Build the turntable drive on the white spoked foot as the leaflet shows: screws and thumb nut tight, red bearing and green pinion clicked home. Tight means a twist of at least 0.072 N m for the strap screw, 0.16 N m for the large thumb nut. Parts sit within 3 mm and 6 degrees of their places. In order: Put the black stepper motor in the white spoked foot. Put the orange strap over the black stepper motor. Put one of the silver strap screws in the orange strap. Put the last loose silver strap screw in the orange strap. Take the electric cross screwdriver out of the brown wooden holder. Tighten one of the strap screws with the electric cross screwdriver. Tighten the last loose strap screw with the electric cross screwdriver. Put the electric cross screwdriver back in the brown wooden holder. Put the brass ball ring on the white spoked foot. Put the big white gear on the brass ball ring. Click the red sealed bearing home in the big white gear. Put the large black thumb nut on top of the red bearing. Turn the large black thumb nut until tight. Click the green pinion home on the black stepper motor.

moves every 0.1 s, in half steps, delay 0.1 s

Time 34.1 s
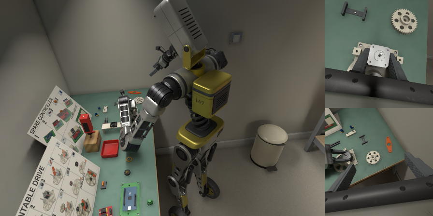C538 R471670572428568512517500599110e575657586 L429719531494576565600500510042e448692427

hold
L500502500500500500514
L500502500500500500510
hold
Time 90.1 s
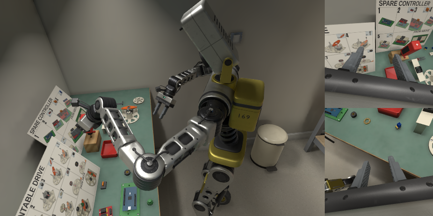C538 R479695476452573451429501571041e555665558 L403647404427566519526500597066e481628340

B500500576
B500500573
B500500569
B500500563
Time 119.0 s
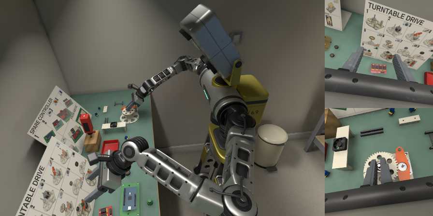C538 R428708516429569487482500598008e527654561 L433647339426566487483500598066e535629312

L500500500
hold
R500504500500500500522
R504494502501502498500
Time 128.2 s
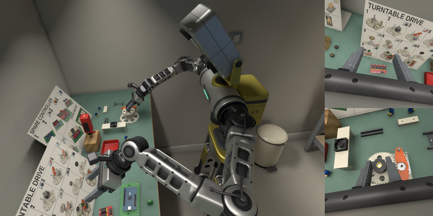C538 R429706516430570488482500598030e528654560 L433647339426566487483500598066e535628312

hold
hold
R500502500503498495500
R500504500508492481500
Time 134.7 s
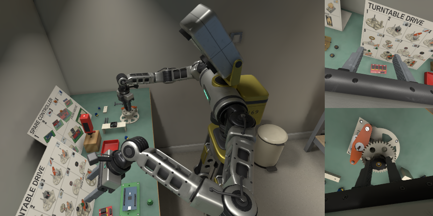C538 R430708517500600500574500433031e499663537 L433647339426566487483500598066e535628312

hold
hold
R501500498500492500500
R501502498502454501500
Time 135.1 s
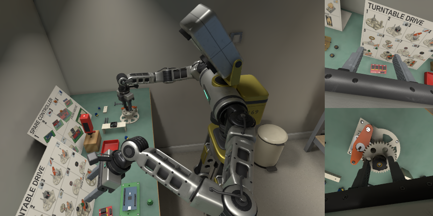C538 R431708517500600500575500433040e499663537 L433647339426566487483500598066e535628312

R500500500502412501500
R498498499500394500500
R500500500500390500500
R500502500500390500500
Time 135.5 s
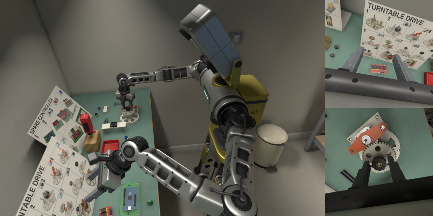C538 R431708517499600500598501481040e499661539 L433647339426566487483500598066e535628312

R500500500500390500500
R500500500500390500500
R500498500500388500500
R500500500502388501500
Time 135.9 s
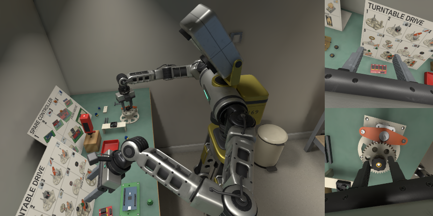C538 R431708517499600500580501560040e499658540 L433647339426566487483500598066e535628312

R500500500500390500500
R500500500500390500500
R500500500500390500500
R500500500500390500500
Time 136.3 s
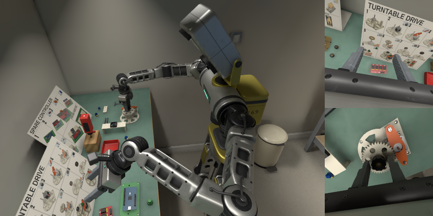C538 R431708517500600500509500600040e499656541 L433647339426566487483500598066e535628312

R499500502502390501500
R500500500502390501500
R500498500500390500500
R500500500500388500500
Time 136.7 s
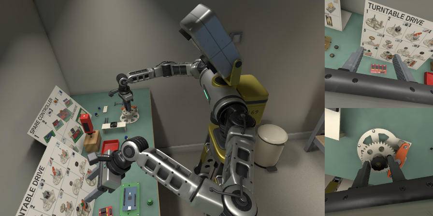C538 R431708517499600500441499581040e498654542 L433647339426566487483500598066e535628312

R500500500500388500500
R500500500500390500500
R500500500500390500500
R500500500501390498500
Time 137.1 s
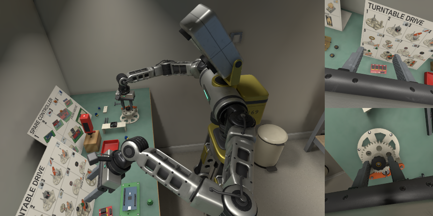C538 R430708517499600500400499500040e498652543 L433647339426566487483500598066e535628312

R500500500502390501500
R500500500500390500500
R500500500500390500500
R500500500500388500500
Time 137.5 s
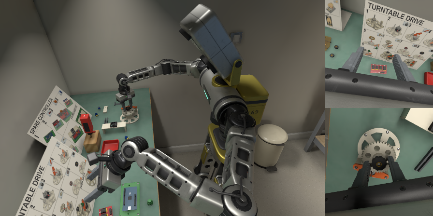C538 R431708517499600500433500426040e498650543 L433647339426566487483500598066e535628312

R500500500502396501500
R500500500502436501500
R500500500500478500500
hold
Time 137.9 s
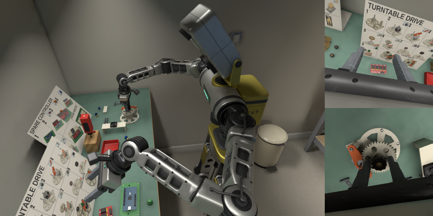C538 R431708517499600500495500400040e498649544 L433647339426566487483500598066e535628312

R500500500500500500460
hold
hold
hold
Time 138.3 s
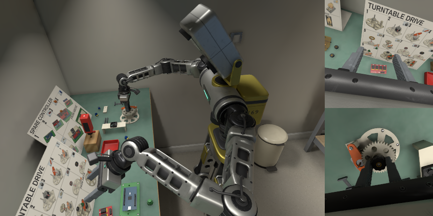C538 R431708517499600500497500400030e498649544 L433647339426566487483500598066e535628312

R500500500501508498500
R500500500501546498500
R500500500500588500500
R499500502500608500500
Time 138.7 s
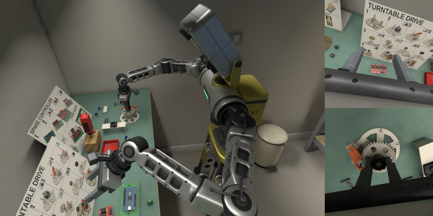C538 R431708517500600500483500402030e498649543 L433647339426566487483500598066e535628312

R499500502500610500500
R499500502500610500500
R500500500500610500500
R500500500500612500500
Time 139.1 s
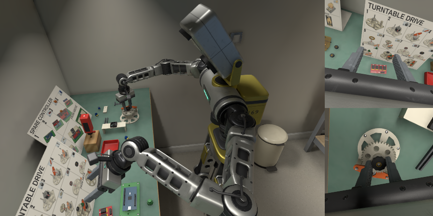C538 R431708517500600500416500445030e498651543 L433647339426566487483500598066e535628312

R500500500500612500500
R500500500499610502500
R499500502499610502500e504514497
R499500502500610500500
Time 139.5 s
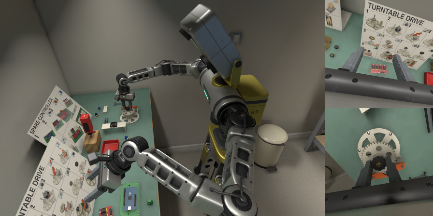C538 R431708517500600500403500525030e498652543 L433647339426566487483500598066e535628312

R499500502500612500500
R500500500499612502500
R500500500499610502500
R499500502500610500500
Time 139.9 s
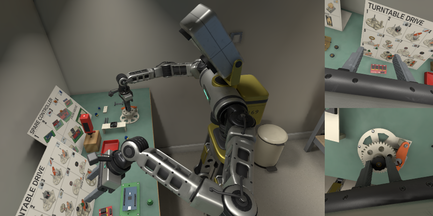C538 R431708517500600500454500589030e498655542 L433647339426566487483500598066e535628312

R499500502500610500500
R499500502499612502500
R499500502499612502500
R499500502500610500500
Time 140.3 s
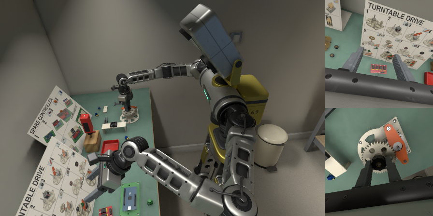C538 R431708517500600500534500594030e499656541 L433647339426566487483500598066e535628312

R499500502499610502500
R499500502499612502500
R499500502500612500500
R499500502499610502500
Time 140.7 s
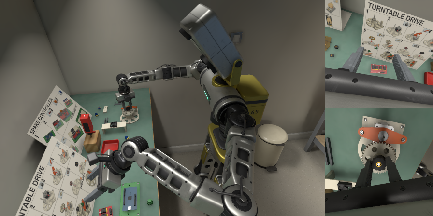C538 R431708517500600500592500538030e499659540 L433647339426566487483500598066e535628312

R499500502499610502500
R499500502500610500500e501518489
R499500502500604500500
R499500502499566502500
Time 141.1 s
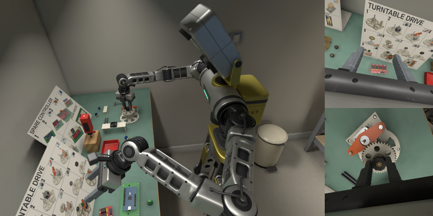C538 R431708517500600500594500467030e499662538 L433647339426566487483500598066e535628312

hold
hold
R499500502500500500500
hold
hold
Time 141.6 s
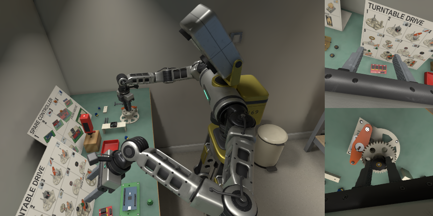C538 R431708517500600500574500433030e499663537 L433647339426566487483500598066e535628312

R499500502500500500514
R499500502500500500510
hold
hold
R501498498500490500500
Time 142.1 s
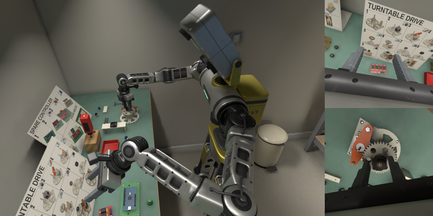C538 R430709517500600500574500433040e499663538 L433647339426566487483500598066e535628312

R501500498500452500500
R500500500500412500500
R500500500500394500500
R500500500500390500500
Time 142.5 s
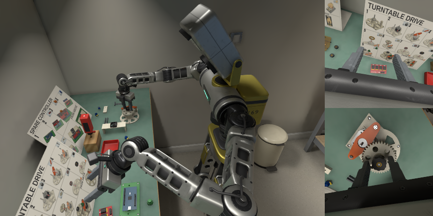C538 R430708517500600500592500462040e499662538 L433647339426566487483500598066e535628312

R500500500502390501500
R500500500500390500500
R500500500500388500500
R500500500500390500500
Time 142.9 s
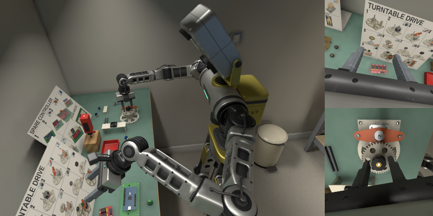C538 R431708517500600500591500542040e499659540 L433647339426566487483500598066e535628312

R500500500500390500500
R500500500500390500500
R500500500500390500500
R500500500500388500500
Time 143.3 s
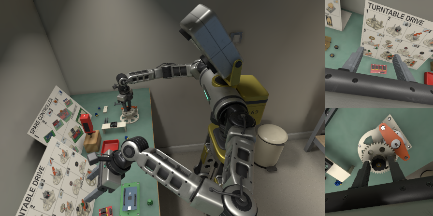C538 R430708517500600500530500595040e499656541 L433647339426566487483500598066e535628312

R500498500500388500500
R500500500500390500500
R500500500500390500500
R500500500500390500500
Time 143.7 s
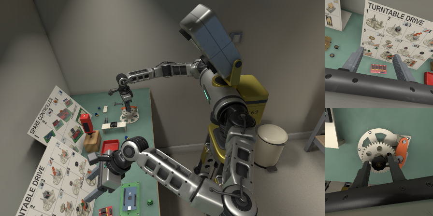C538 R431708517500600500449500586040e498654542 L433647339426566487483500598066e535628312

R500500500500390500500
R500500500500390500500
R500500500500390500500
R500500500500388500500
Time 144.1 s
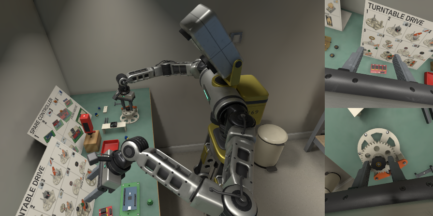C538 R431708517500600500402500521040e498652543 L433647339426566487483500598066e535628312

R500500500500388500500
R500500500500390500500
R500500500500390500500
R500500500500390500500
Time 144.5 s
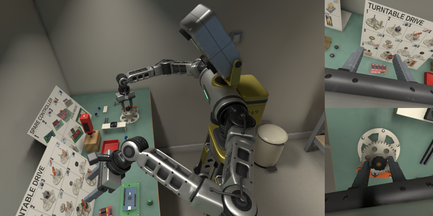C538 R431708517500600500419500441040e498651543 L433647339426566487483500598066e535628312

R500500500500390500500
R500500500500398500500
R500500500500436500500
R500500500500476500500
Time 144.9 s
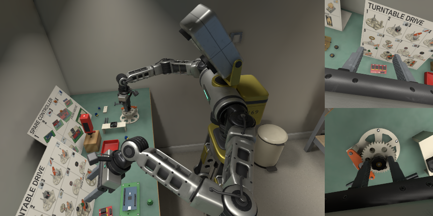C538 R431708517500600500486500401040e498649543 L433647339426566487483500598066e535628312

R500500500
R500500500500500500460
hold
hold
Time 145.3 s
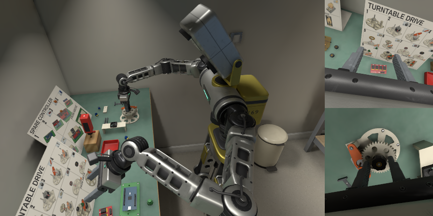C538 R431708517500600500497500400031e498649543 L433647339426566487483500598066e535628312

hold
R500500500500508500500
R500500500500548500500
R500500500500588500500
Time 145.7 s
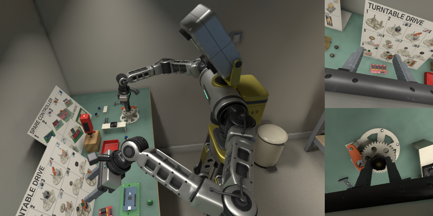C538 R431708517500600500490500400031e498649543 L433647339426566487483500598066e535628312

R500500500500606500500
R500500500500610500500
R500500500500610500500
R500500500500610500500
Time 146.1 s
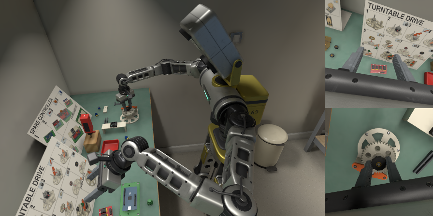C538 R431708517500600500422500437031e498650543 L433647339426566487483500598066e535628312

R500500500500612500500
R500500500500612500500
R500500500500610500500
R500500500499610502500e502514496
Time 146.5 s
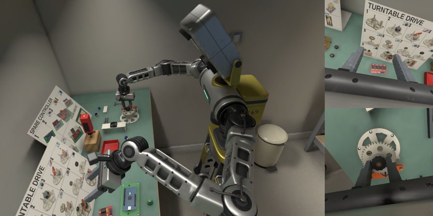C538 R431708517500600500401500515031e498652543 L433647339426566487483500598066e535628312

R500500500499612502500
R500500500500612500500
R500500500500610500500
R499500502499610502500
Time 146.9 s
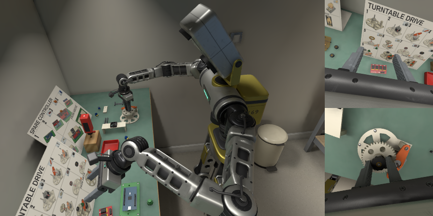C538 R431709517500600500445500583031e498654542 L433647339426566487483500598066e535628312

R499500502499610502500
R499500502500610500500
R499500502500612500500
R499500502500612500500
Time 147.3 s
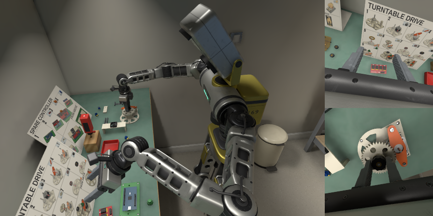C538 R431709517500600500524500597031e499656541 L433647339426566487483500598066e535628312

R499500502500610500500
R499500502499610502500
R499500502499612502500
R499500502500612500500
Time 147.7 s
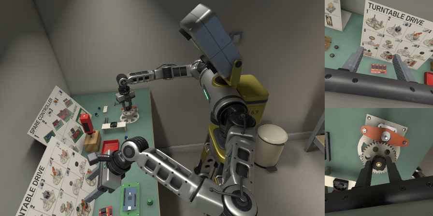C538 R431709517500600500588500548031e499658540 L433647339426566487483500598066e535628312

R499500502500610500500
R499500502499610502500
R499500502499612502500e503520490
R499500502500604500500
